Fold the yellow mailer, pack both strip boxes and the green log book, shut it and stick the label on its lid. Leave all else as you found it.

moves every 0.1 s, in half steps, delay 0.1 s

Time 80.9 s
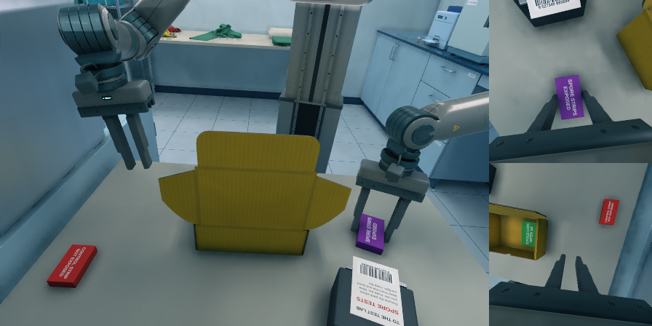C534 R452588369514599500401514504026e432536453 L585625359496599491409500542061e667530377

L500498500500500500496
hold
L501498503500500500496
hold
L501498503500500500496
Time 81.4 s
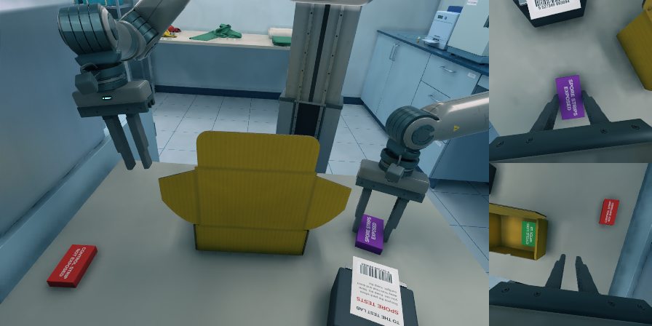C534 R452588369514599500401514504026e432536453 L585625359496599491409500542054e667530377

L502498501500500500505
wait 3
L501472503
L501442503e508478484
L499406502e516462475
L496384502e513456468
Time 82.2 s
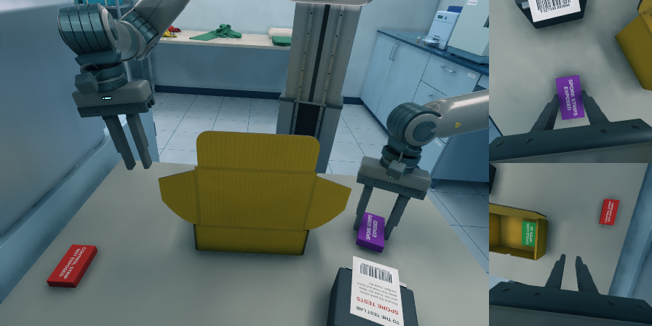C534 R452588369514599500401514504026e432536453 L585621359496599491409500542053e668529376

L479378503500496500500e497464465
L456386505500492500500
L420418506500486500500
L390454508500480500500
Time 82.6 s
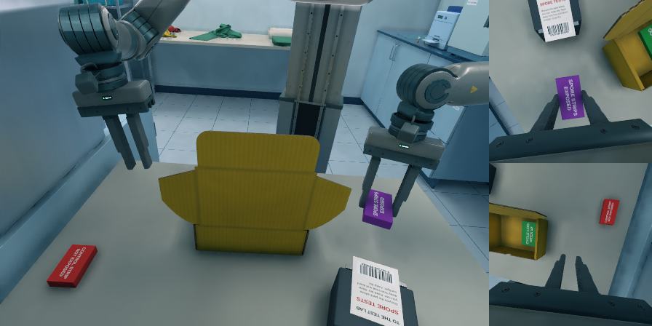C534 R452588369514599500401514504026e432536453 L582603359495599490408500540053e669523371

R499498502 L370482509501474498500
L363496509500472500500
L361498508500472500500e353544488
L363500509499472502500e354536494
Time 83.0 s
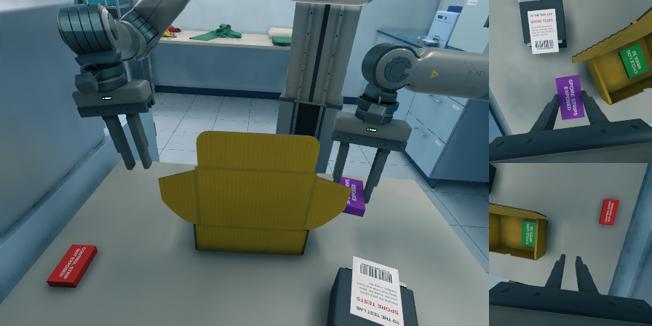C534 R452588369514599500401514504026e432536453 L563597360497600491404500528053e649530367

L366498508499472502500e354528498
L368504510499472502500e357526507
L380522508499476502500e372524517
L397548507499480502500e393524526
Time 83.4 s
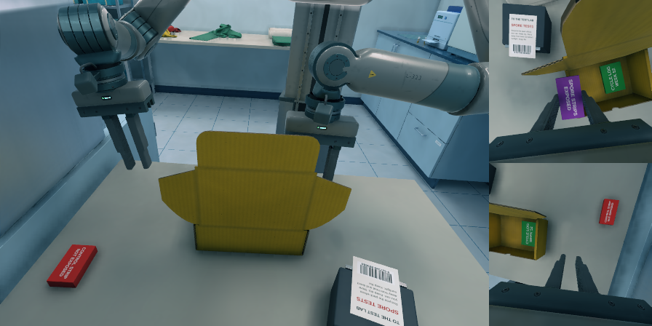C534 R452588369514599500401514504026e432536453 L540598361499600490401500512053e626535366

L435582505e432528532
L470608502499494502500e464532537
L496612502e487530535
L504598500e495526530
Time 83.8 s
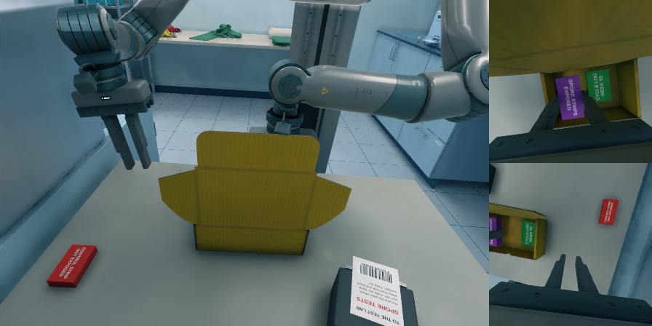C534 R452588369514599500401514504026e432536453 L526609361500600490400501503053e611540370

L506572502e496518521
L504548500499500502514
hold
L502510501
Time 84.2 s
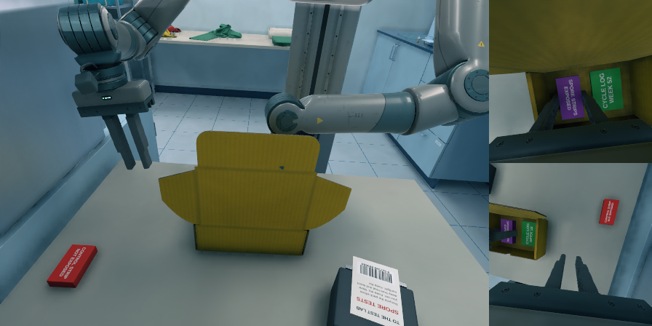C534 R452588369514599500401514504026e432536453 L526623361500599490400500503067e610543375

hold
hold
hold
hold
hold
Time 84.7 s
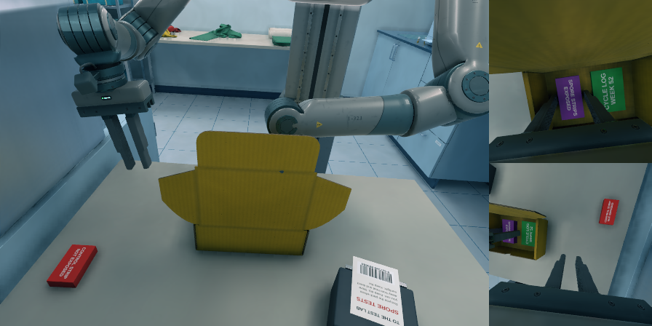C534 R452588369514599500401514504026e432536453 L526624361500599490400500503067e610544375

L504498500
hold
hold
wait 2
R486510481498500503509 L502454501
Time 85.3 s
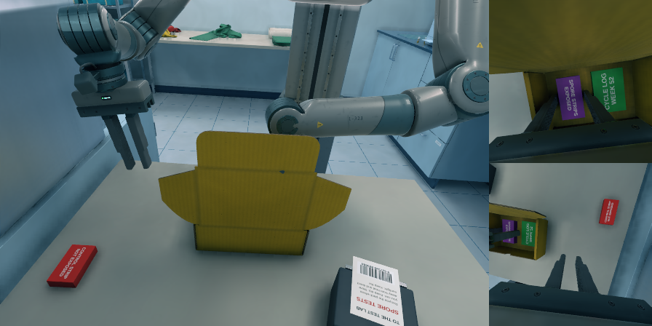C534 R452588369514599500401514504026e432536453 L527624361500599490400500503067e611544375

R469524459497500505523 L502410501
R447542430495500508500 L501372498e504466460
R434552410492500512515 L509368501e506462458
R423560398491500513500 L531378508502500501500
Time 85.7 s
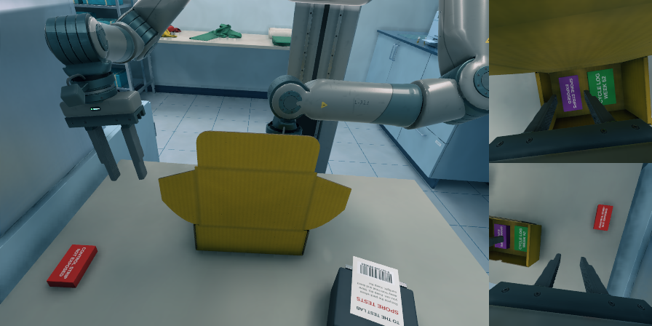C534 R446593362512599498401512504062e433535449 L527610361499599489400499503067e612541372

R418562395490500515514 L559396519503500502500
R418562395489500514500 L595426530506500506500
R423558398489500514507 L620450539509500508500
R433548412490502512500 L638470544510500511500
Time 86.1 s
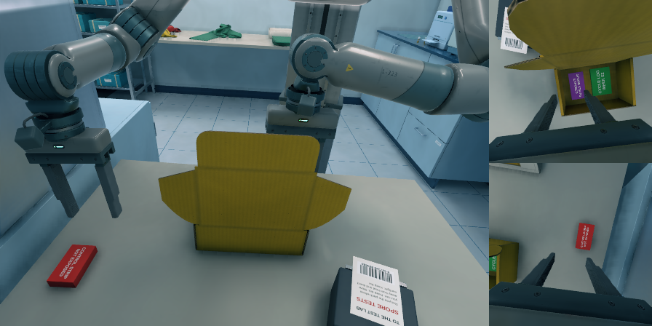C534 R433604344505600494400505503085e437532436 L536594364497600491400497503067e620537368

R447538430492502512500 L643476545510502511500e660484518
R468522458 L643478547510502511500e664474523
R483510479 L637478546511502509500e659464527
L617480540509500508500
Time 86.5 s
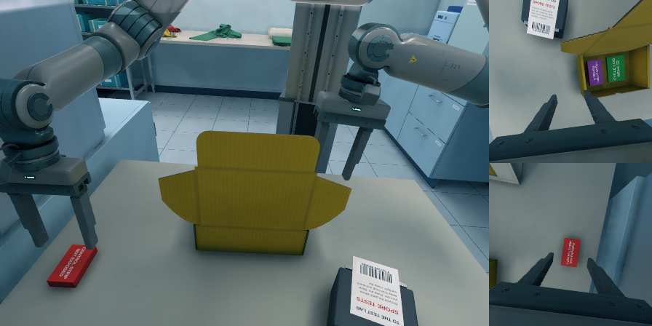C534 R425610333500600491400501504085e443528423 L559590371490599496401490503067e646536371

L592484531508500505500
L556490520505500503500
hold
hold
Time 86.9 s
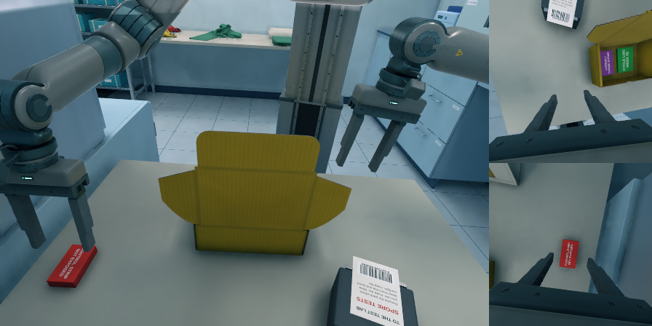C534 R425610333499599490400500504085e443528422 L573588376486599500401486503067e666530376

hold
L501500503500500500500
hold
R502496504
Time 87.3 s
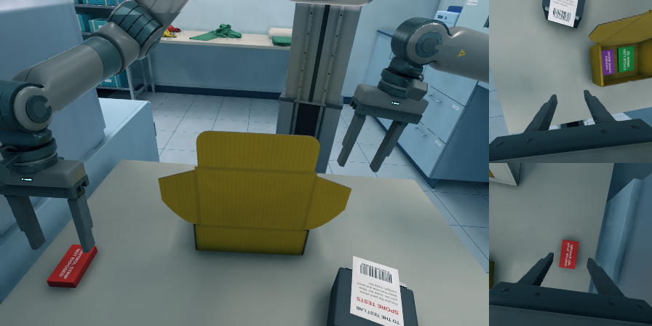C534 R424610332499599490400500504085e443528422 L573588376486599500401486503067e667530376

hold
hold
L500498500
hold
L500498500
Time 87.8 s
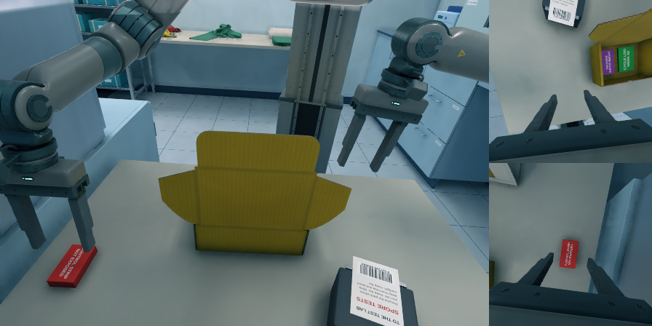C534 R425610333499599490400500504085e443528422 L573588376486599500401486503067e667530376

hold
R502496504
hold
R501496503
L499498502
hold
R504510500500498500496
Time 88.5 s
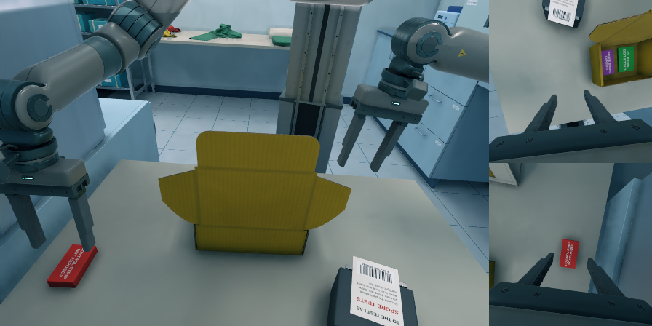C534 R424610333499599490400500504085e443528422 L573588376486599500401486503067e667530376

R507532497
R509552497498498499496
R507564497 L502500501
R503560499499500502495
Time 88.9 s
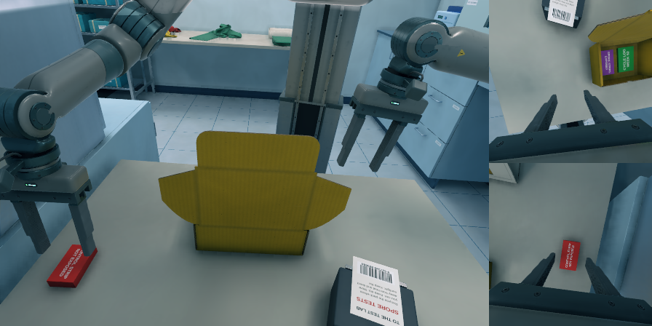C534 R425614332500599490400500503077e445528420 L573588376486599500401486503067e667530376

R502550501
R501532503
hold
R501504503500500500500 L501498503
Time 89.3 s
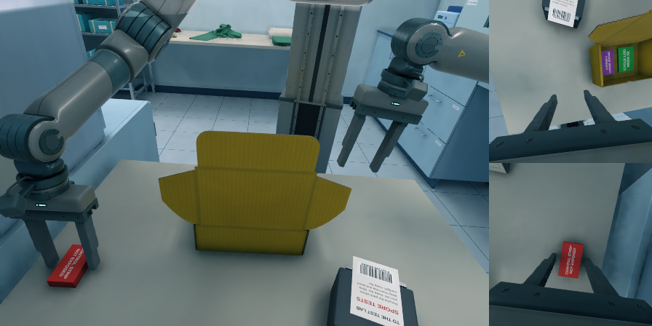C534 R426624332500599490400500503072e450529416 L573588376486599500401486503067e667530376

hold
R502496501500500500496
hold
R501496503500500500496
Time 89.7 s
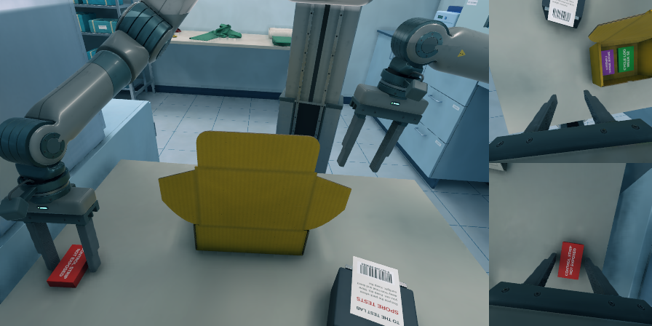C534 R426625332500599490400500503072e450528416 L573588376486599500401486503067e667530376

R501498503500500500496
hold
R502498504498500499496
hold
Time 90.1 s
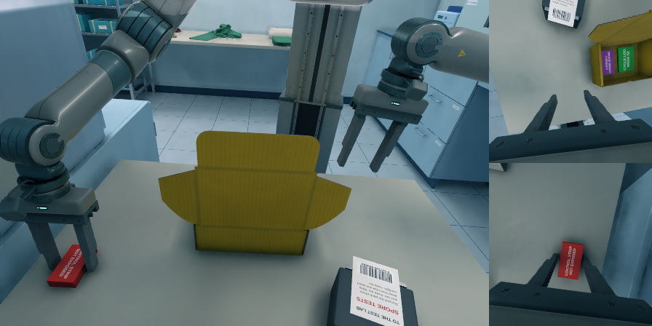C534 R426624332500599490400500503064e450528415 L573588376486599500401486503067e667530376

R502498504500500500496
R501496503
R502496501500500500496
R501496503
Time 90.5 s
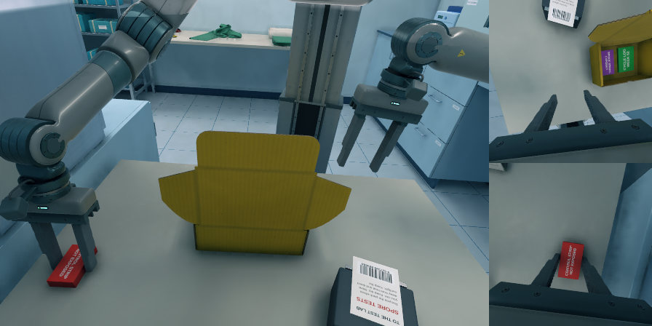C534 R426625332500599490400500503056e450529416 L573588376486599500401486503067e667530376

R501496503500500500496
hold
R501496503500500500496
hold
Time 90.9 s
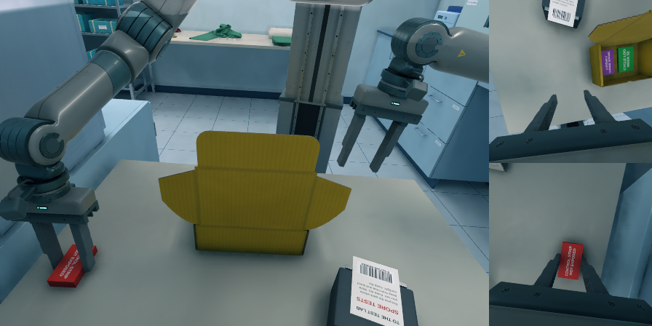C534 R426624332500599490400500503049e450528416 L573588376486599500401486503067e667530376

R502498504500500500496
R502498504499500502505
hold
hold
hold
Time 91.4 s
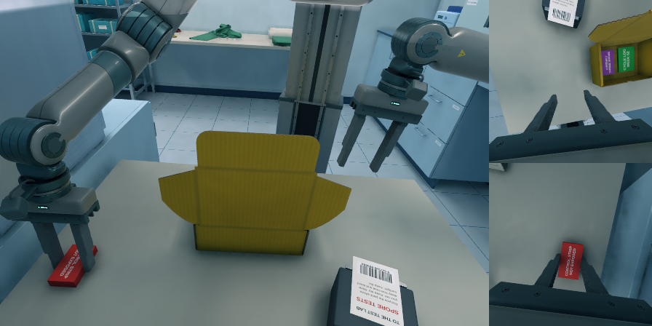C534 R426624332499599489400500503049e450529416 L573588376486599500401486503067e667530376

hold
R502470501
R502438501
R499398502
R503376507
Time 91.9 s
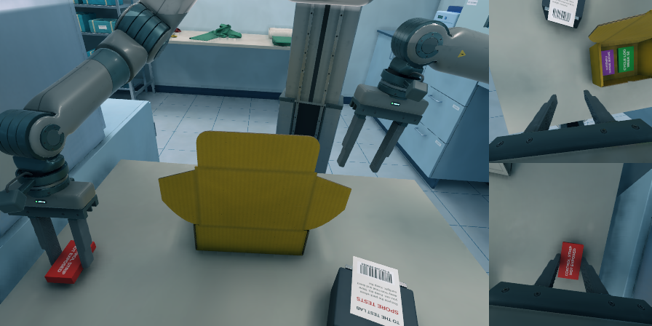C534 R426619332499599489400499503049e448529418 L573588376486599500401486503067e667530376

R520372525
R542386546
R568424572e464520577
R586460591
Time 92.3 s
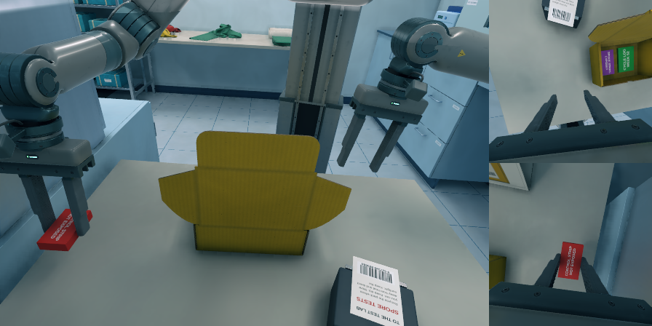C534 R429600336498599489400499503049e440529427 L573588376486599500401486503067e667530376

R597488604
R604498608502500497500
R608502606
R613502597
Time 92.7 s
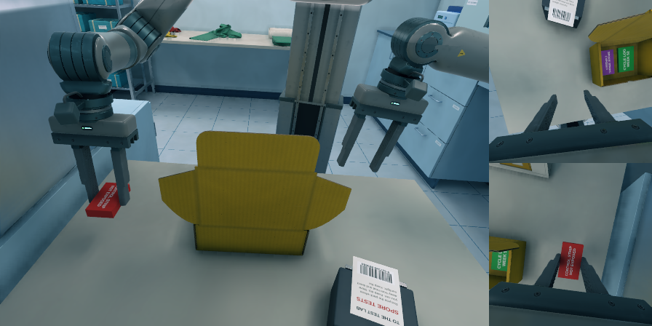C534 R444597352499599489400499503049e437535442 L573588376486599500401486503067e667530376

R624504580
R633502560
R642502535501498498500
R645500515
